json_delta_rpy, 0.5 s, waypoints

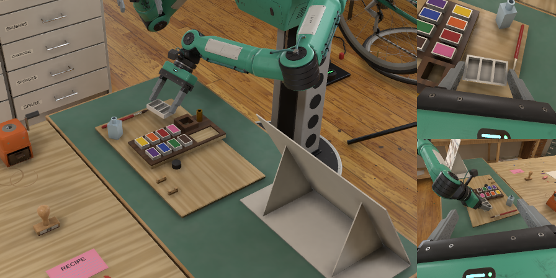R 528 -126 1075, 42 86 -31, 91 -37 19, 110. L 621 93 870, 69 5 -72, 7 -100 0, 79. Camera 1593 1439 1975, -52 -61 -60, -76 65 0

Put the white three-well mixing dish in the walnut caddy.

{"right": {"position": {"x": 0.1, "y": -0.3, "z": -0.2}, "rotation": {"roll": 0.0, "pitch": -0.1, "yaw": 0.0}}, "left": {"position": {"x": -10.9, "y": 64.9, "z": 34.9}, "rotation": {"roll": -1.5, "pitch": 1.3, "yaw": 33.5}, "grip": 0.64}}
